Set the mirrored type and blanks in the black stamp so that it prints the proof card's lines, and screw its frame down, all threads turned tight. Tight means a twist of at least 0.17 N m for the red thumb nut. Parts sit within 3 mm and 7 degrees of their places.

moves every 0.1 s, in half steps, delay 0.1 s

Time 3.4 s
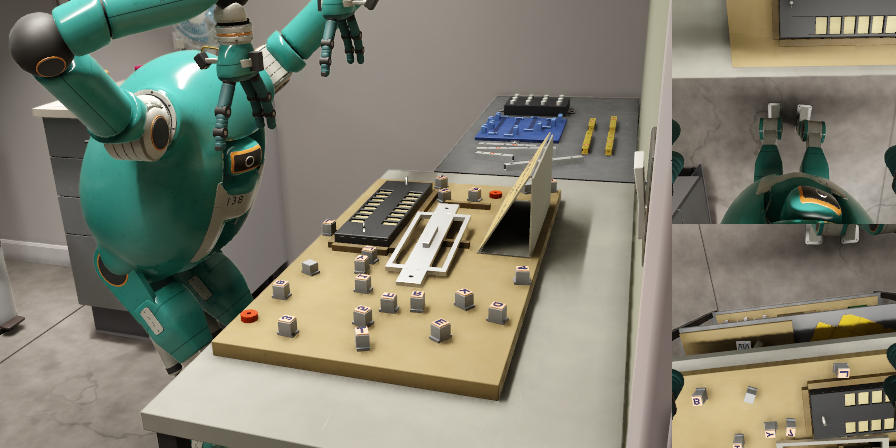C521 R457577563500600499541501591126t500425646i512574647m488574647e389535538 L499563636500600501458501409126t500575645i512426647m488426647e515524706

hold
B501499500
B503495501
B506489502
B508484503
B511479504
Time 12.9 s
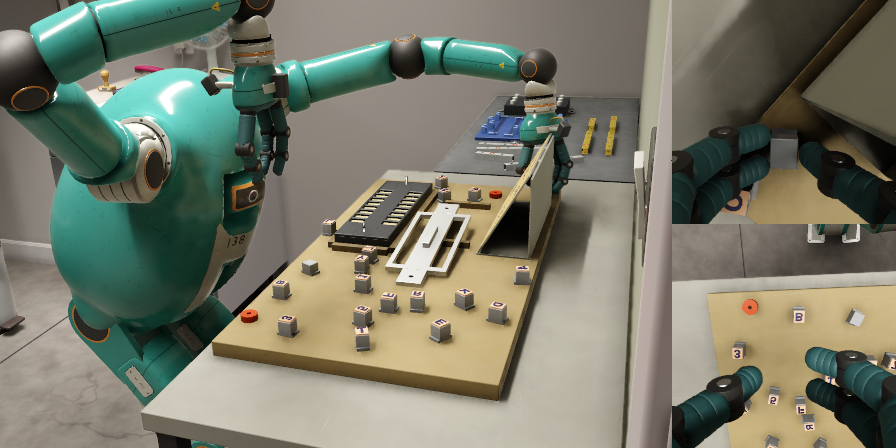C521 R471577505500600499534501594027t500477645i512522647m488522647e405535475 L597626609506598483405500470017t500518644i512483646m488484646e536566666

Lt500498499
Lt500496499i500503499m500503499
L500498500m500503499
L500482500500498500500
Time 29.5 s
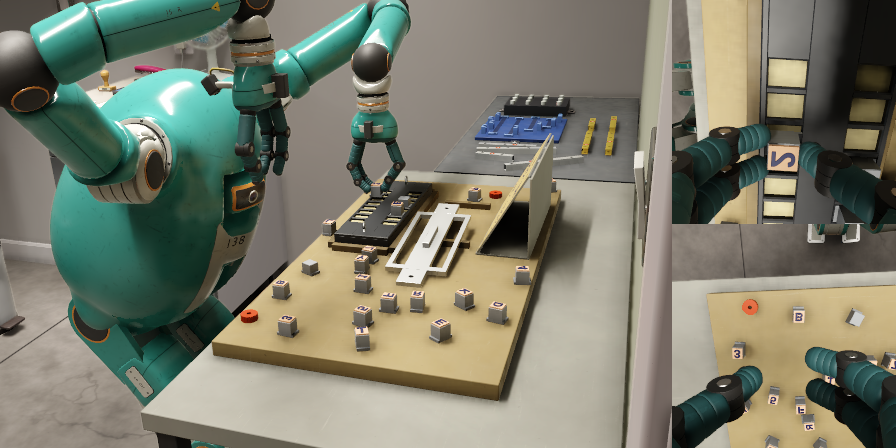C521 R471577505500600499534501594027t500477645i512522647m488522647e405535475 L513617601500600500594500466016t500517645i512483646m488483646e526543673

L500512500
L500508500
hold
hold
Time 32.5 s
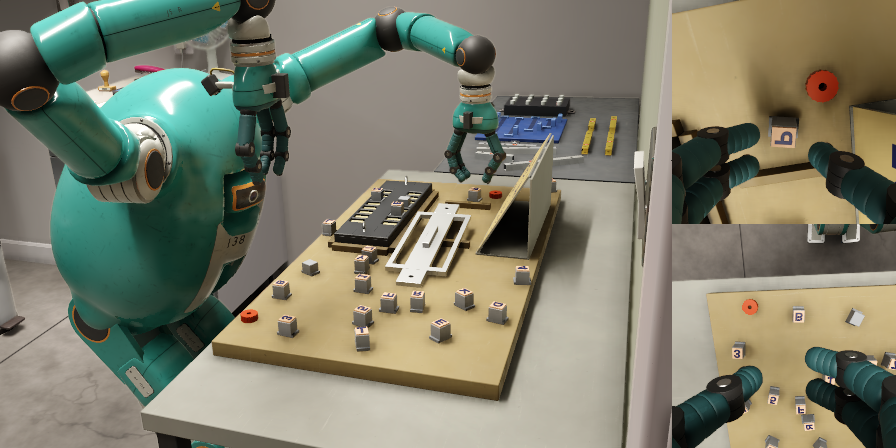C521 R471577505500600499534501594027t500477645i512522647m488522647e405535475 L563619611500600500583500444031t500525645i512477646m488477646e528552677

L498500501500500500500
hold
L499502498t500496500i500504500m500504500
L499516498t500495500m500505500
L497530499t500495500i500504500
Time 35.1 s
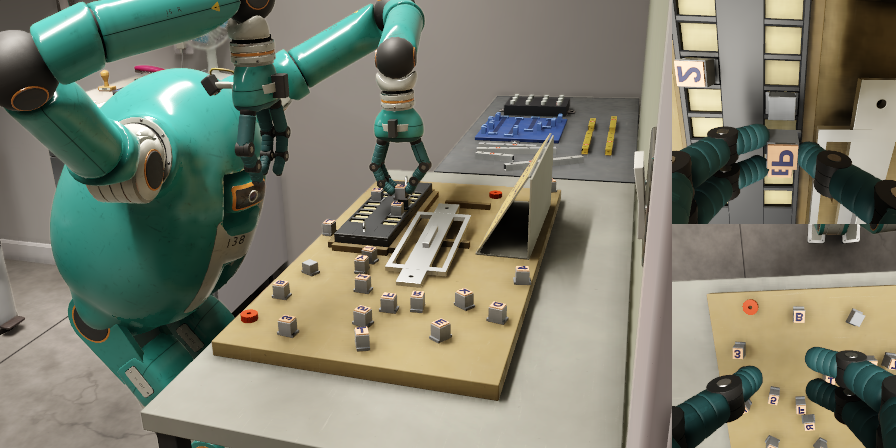C521 R471577505500600499534501594027t500477645i512522647m488522647e405535475 L524613584501600499593499463016t500516645i512483646m488483646e529542659

hold
hold
L503508501
L503516501500498500500
L501520502
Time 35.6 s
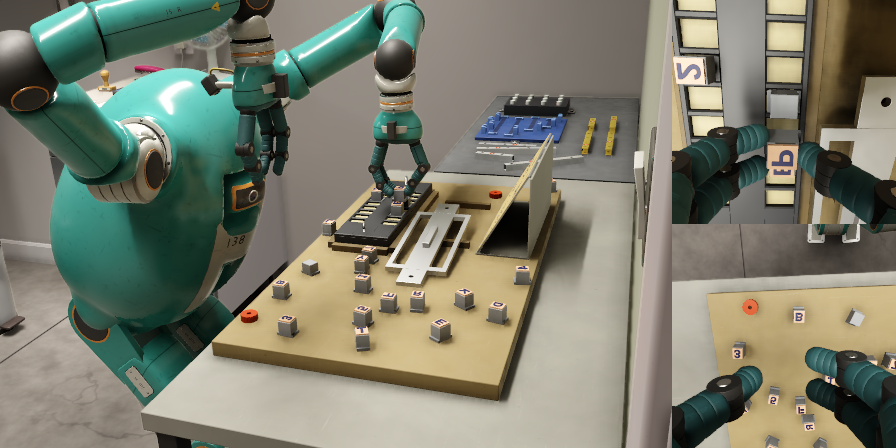C521 R471577505500600499534501594027t500477645i512522647m488522647e405535475 L524614584501600499593499463016t500516645i512483646m488483646e529543658

L501518502
L500516500499500498500
L500514500
L500510500
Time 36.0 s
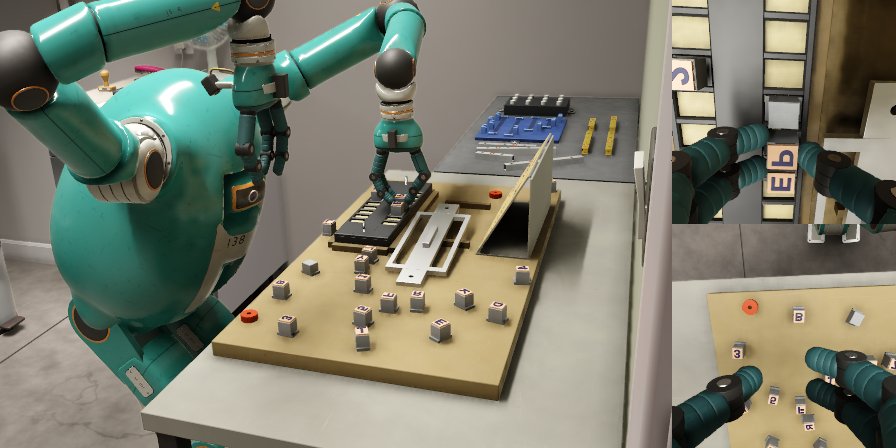C521 R471577505500600499534501594027t500477645i512522647m488522647e405535475 L524618584501600498593498464016t500516645i512483646m488483646e530544658

L500508500
hold
hold
hold
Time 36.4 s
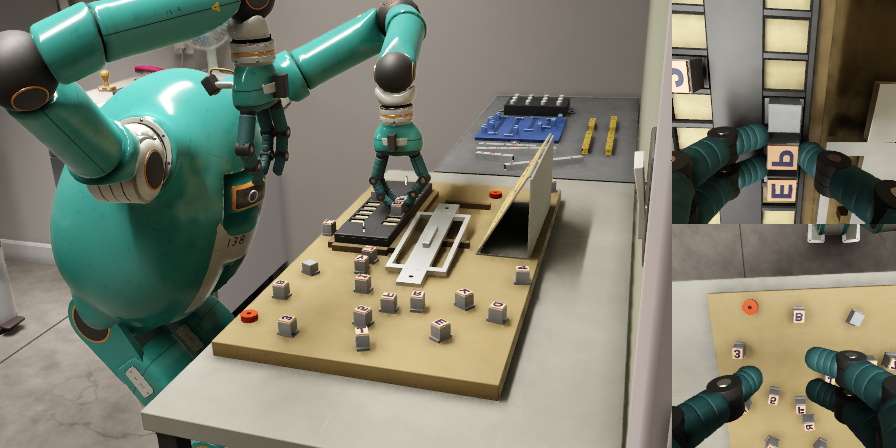C521 R471577505500600499534501594027t500477645i512522647m488522647e405535475 L524619584501600498593498464016t500516645i512483646m488483646e530545658

Lt500499500i500501500m500501500
Lt500501500i500501500m500501500
Lt500501500i500498500m500498500
Lt500503500i500497500m500497500
Li500497500m500497500
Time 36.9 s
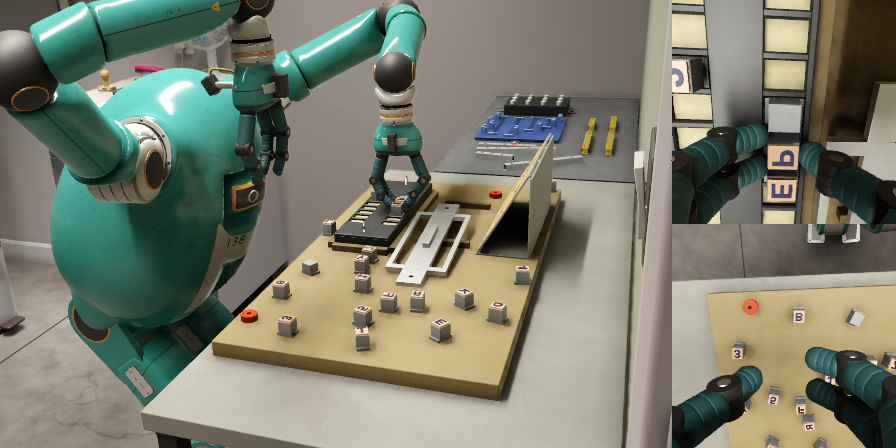C521 R471577505500600499534501594027t500477645i512522647m488522647e405535475 L524619584501600498593498464019t500518645i512482646m488482646e530545658

Lt500503500
Lt500503500
Lm500499500
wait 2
L502478499500498500500t500503500i500497500m500497500
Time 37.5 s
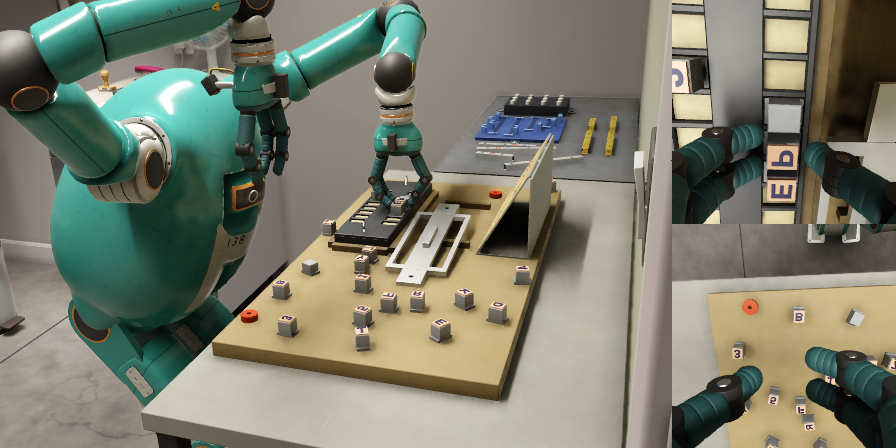C521 R471577505500600499534501594027t500477645i512522647m488522647e405535475 L524619585501600498593498464026t500522645i512479646m488479646e530545658

L507456503500496500500
L531440515500492500500t500502500e485476524
L562434526501486502500
L590444537501482502500
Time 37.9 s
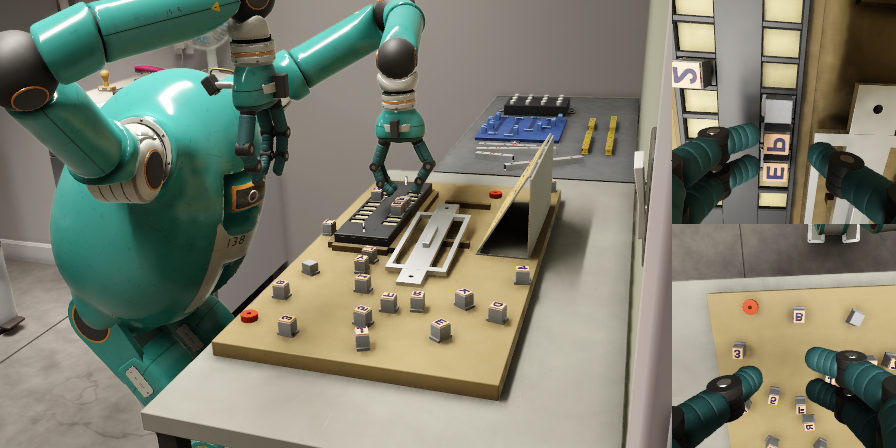C521 R471577505500600499534501594027t500477645i512522647m488522647e405535475 L528610587502600499595498468031t500524645i512477646m488477646e528541662

L608462545500480500500
L614480550500480500500
L614488550500482500500
L617494548500482500500
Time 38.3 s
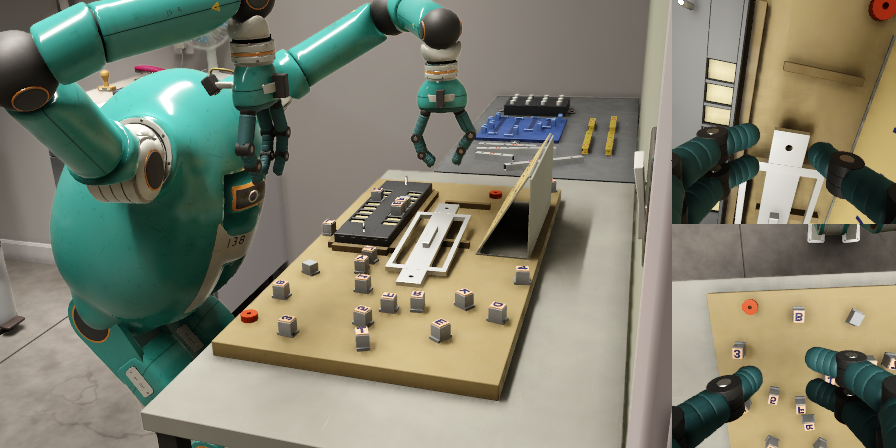C521 R471577505500600499534501594027t500477645i512522647m488522647e405535475 L548603595501600499598499480031t500524645i512476646m488476646e527543668

L617500548502480499500e507512496
L615506549503480501500
L615510549502482499500
L614520548502482499500
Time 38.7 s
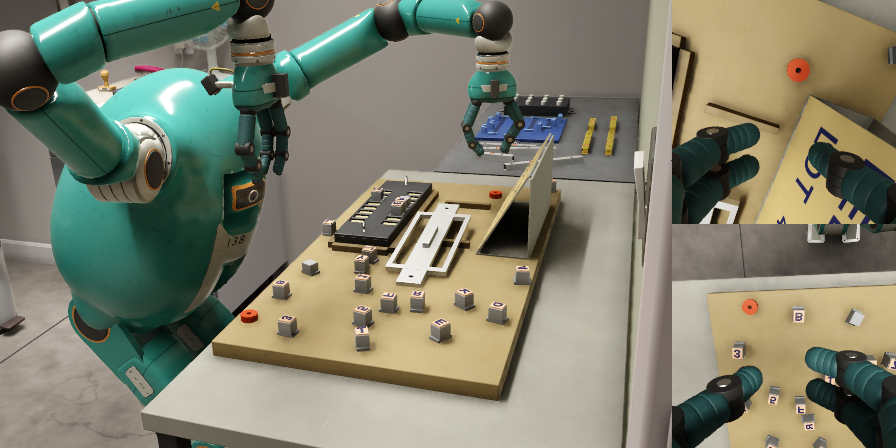C521 R471577505500600499534501594027t500477645i512522647m488522647e405535475 L573602606500600499600500494031t500524645i512476646m488476646e529546667

L610528545502480499500
L598546541502482499500
L581562533502484499500
L550564518501488497500
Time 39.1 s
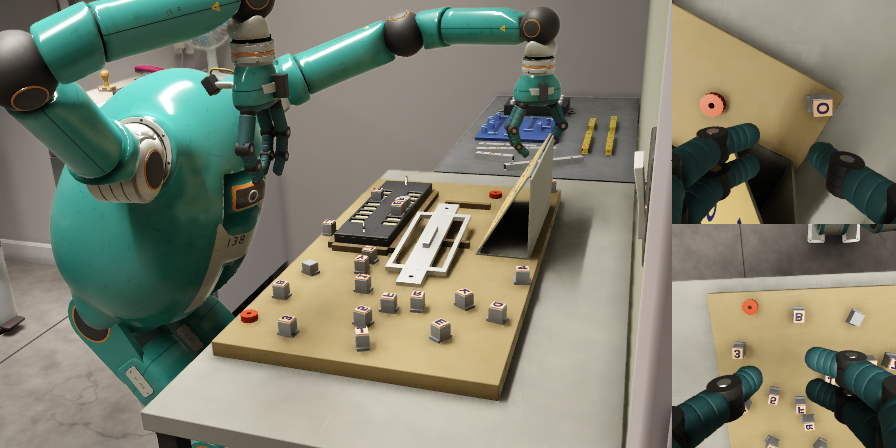C521 R471577505500600499534501594027t500477645i512522647m488522647e405535475 L595608616499600500600501508031t500525645i512476646m488476646e534554658

L520550506501492497500
L506528501
hold
hold
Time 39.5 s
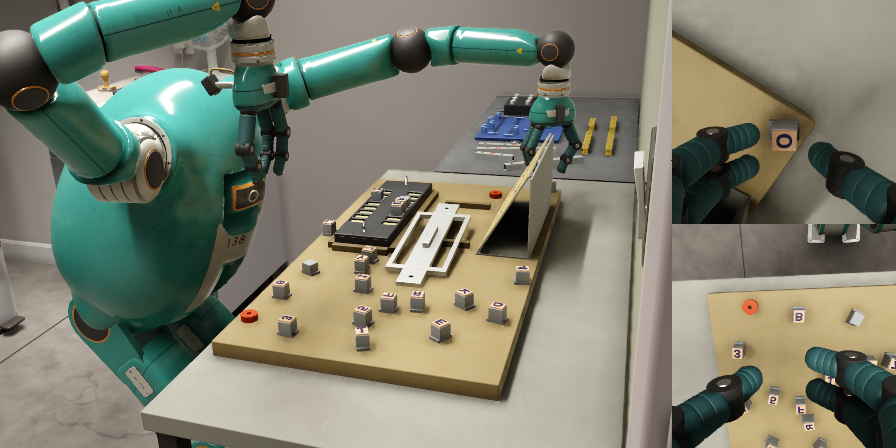C521 R471577505500600499534501594027t500477645i512522647m488522647e405535475 L602619619500600500599500514031t500525645i512476646m488476646e536561654

hold
L501514497498494501500t500496500i500503500m500504500
L501530497498490501500t500495500i500504500m500505500
L500532500500492500500
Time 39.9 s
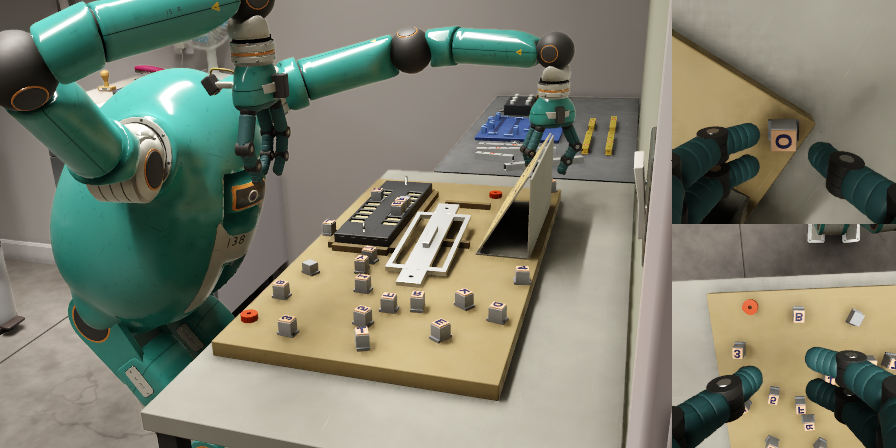C521 R471577505500600499534501594027t500477645i512522647m488522647e405535475 L602621619500600500599500517028t500523645i512478646m488478646e537563654

L500522500t500496500i500504500m500505500
L500512500t500497500i500504500
L500506500t500499500i500500501m500501500
Lt500496499i500502500m500503499
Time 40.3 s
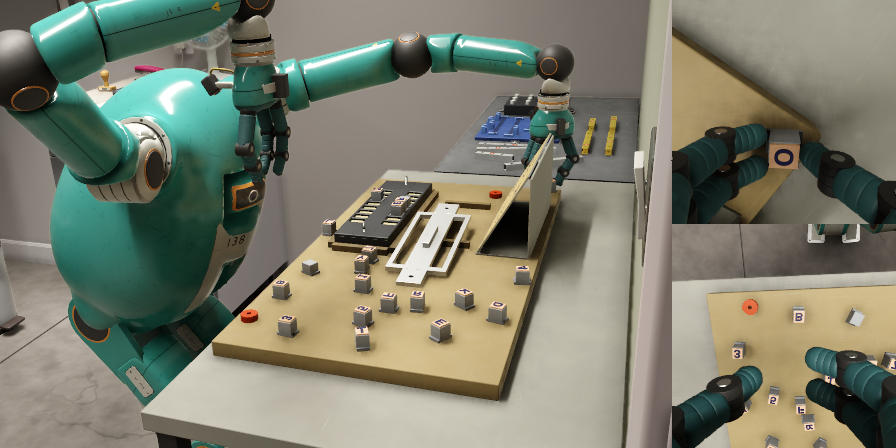C521 R471577505500600499534501594027t500477645i512522647m488522647e405535475 L602625619500600500598500519018t500518645i512482646m488483647e537564655

L500502500
hold
hold
L500482500500506500500
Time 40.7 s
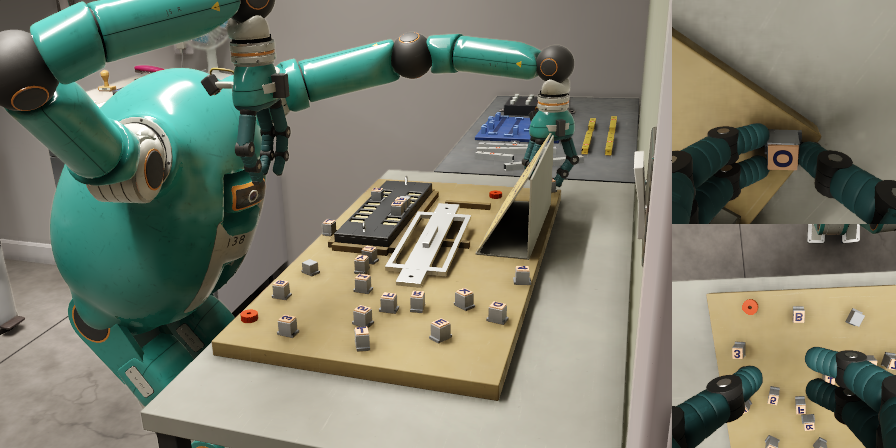C521 R471577505500600499534501594027t500477645i512522647m488522647e405535475 L602626618500600500598500519017t500517645i512482646m488483646e537564655

L497460499500516500500
L486432497500544500500
L471416495500572500500
L445418493500588500500e481446541
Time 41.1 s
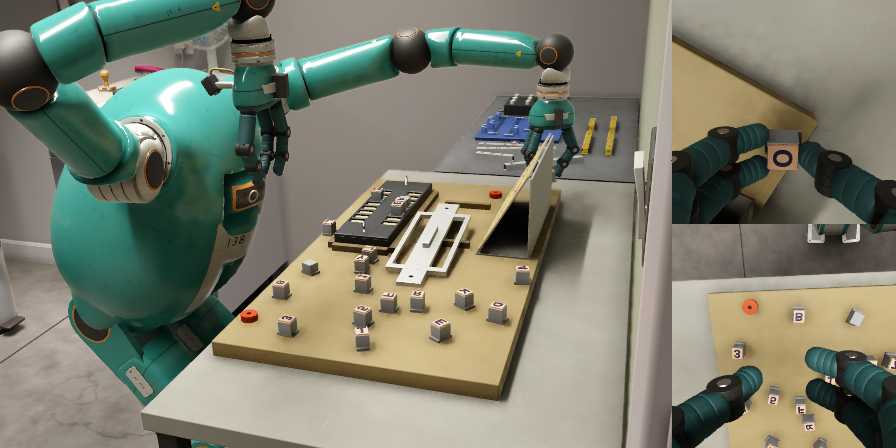C521 R471577505500600499534501594027t500477645i512522647m488522647e405535475 L600615618500600500600500496017t500517645i512482647m488483646e535558657

L420432490502596499500
L401454487502598499500i500502499
L392476484500598500500t500497499m500503499
L388490482501598502500
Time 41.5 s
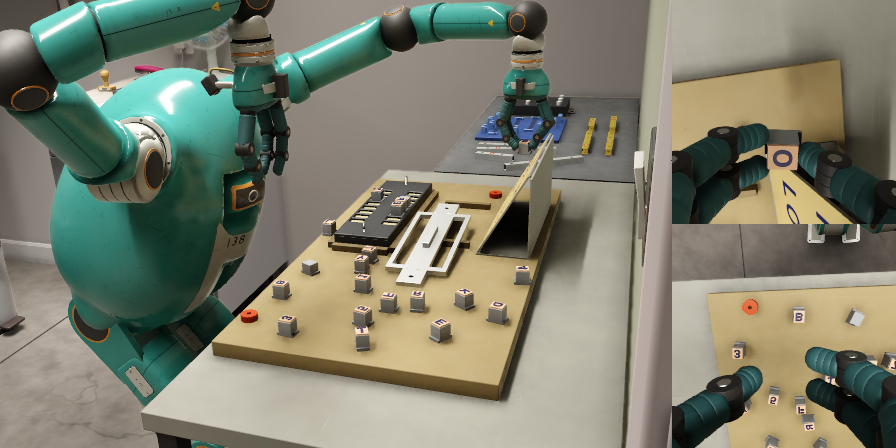C521 R471577505500600499534501594027t500477645i512522647m488522647e405535475 L585603616501600500580500440017t500517645i512482646m488483646e531550667

L387496480501598502500
L388500475501598502500e485492531
L389502469501598502500e489490516
L391502461501598502500e497494502
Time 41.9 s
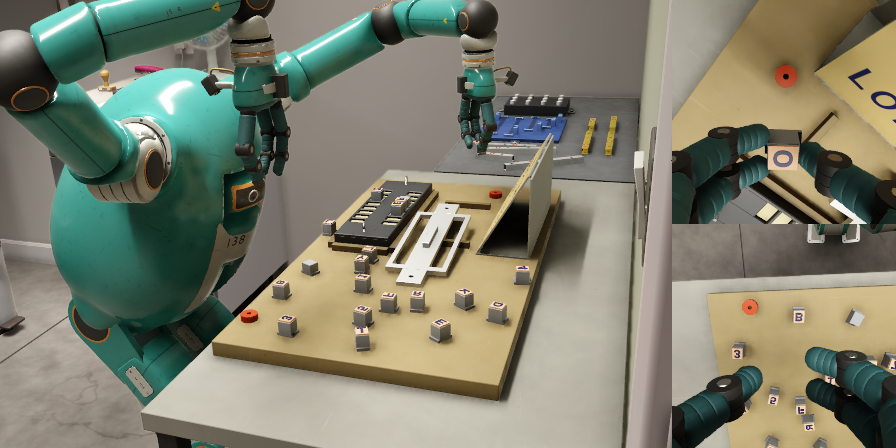C521 R471577505500600499534501594027t500477645i512522647m488522647e405535475 L562602611501600501519500402017t500517645i512483646m488484646e527548677

L392500455501598502500e502494489
L396502450502598503500e509496473
L400500445501598502500e510492460
L402502440501598502500e514494448
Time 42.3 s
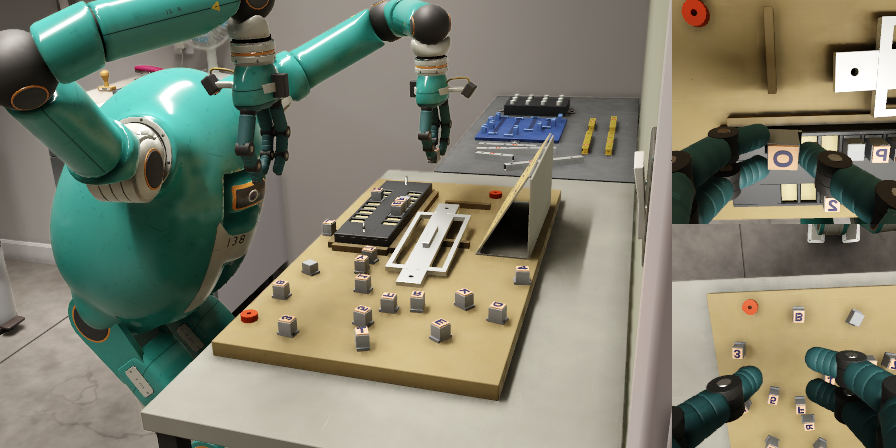C521 R471577505500600499534501594027t500477645i512522647m488522647e405534475 L539602602501600501449501414017t500517645i512483646m488484646e527547675

L402502437501598502500e515494435
L406512435502598503500e518500424
L411522436500596504500e516508418
L422542446499592503500e516520425
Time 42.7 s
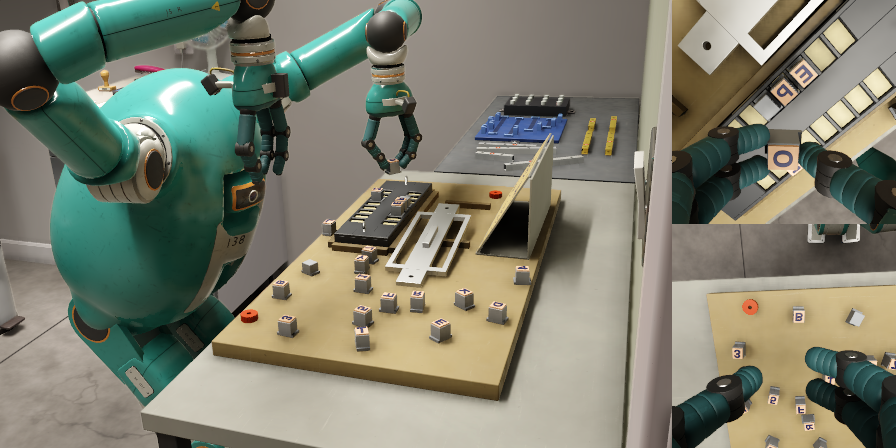C521 R471577505500600499534501594027t500477645i512522647m488522647e405535475 L518603589501600502404501471017t500517645i512483646m488484646e530546661

L440556458498584501500e515532435
L463556476500562500500e514536455
L484546489501540502500e511528481
L498526497501520502500
